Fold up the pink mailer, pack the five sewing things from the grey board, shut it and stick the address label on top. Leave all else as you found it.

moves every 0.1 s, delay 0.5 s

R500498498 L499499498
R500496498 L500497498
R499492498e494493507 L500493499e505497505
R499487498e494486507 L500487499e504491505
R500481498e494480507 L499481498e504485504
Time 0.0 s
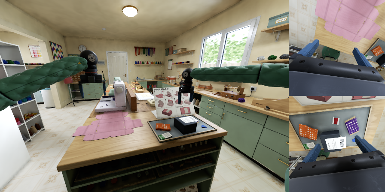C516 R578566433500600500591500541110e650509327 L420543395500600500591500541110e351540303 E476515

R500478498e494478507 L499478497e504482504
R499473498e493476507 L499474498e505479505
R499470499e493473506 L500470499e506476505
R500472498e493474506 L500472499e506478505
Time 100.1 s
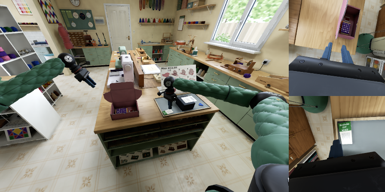C537 R551643391515592465464538585000e648583342 L405595406549587507520496402030e327576289 E486536

R498501509
R498500508
R499494505
R500489501
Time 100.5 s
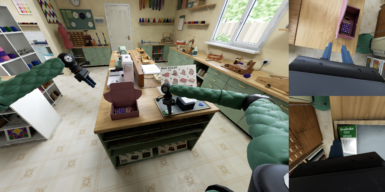C537 R551653389518588457466547581000e646587343 L405595406549587507520497402030e327576289 E486536

R499487501
R498489503502500500500
R496493506509500503500e501494501
R495497508516500507518
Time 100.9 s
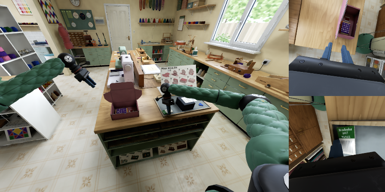C537 R551654392518588456466547581000e644588345 L405595406549587507520497402030e327576289 E486536

R496498509520500508500
R496498509521500508540
R496498509520500509536
R496498509519500509500
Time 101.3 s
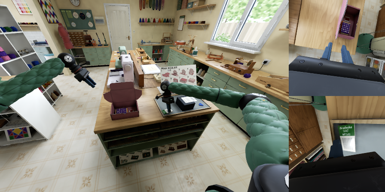C537 R550650394518589457466546582000e644587345 L405595406549587507520497402030e327576289 E486536

R497498506513500505500
R498499501505500502500
R499499499
hold
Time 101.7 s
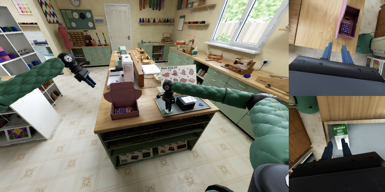C537 R548650398508598482462520590039e650584340 L405595406549587507520497402030e327576289 E486536

hold
hold
R499502497
R499507497
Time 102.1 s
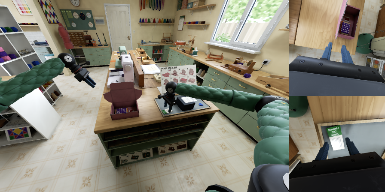C537 R547650401500600500461500592054e655583335 L405595406549587507520497402030e326576290 E486536

R499512498
R499513499
R499509499
hold
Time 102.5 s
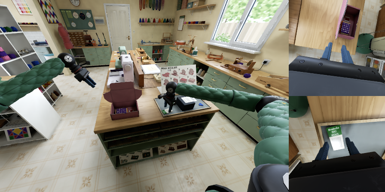C537 R547650400500600500461500592054e655583335 L405595406549587507520497402030e327576289 E486536

R500499498
R500499498500500500485
hold
hold
